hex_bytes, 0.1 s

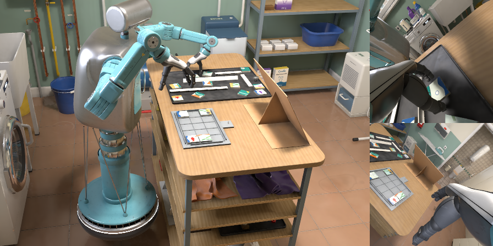R -20 688 1416, 0 100 0, 94 0 33, 96, tips 15 -12 123, 21 106 124, 4 106 125. L 73 1023 2268, 0 100 0, 93 0 37, 69, tips 15 -4 125, 24 -87 125, 7 -88 125. Base. Camera 1050, 1 52 86, 100 -2 0

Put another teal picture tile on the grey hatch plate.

8008008008008008000008008008008008008008008008007F68048338008008007F18017E9801800829800800824800800800800
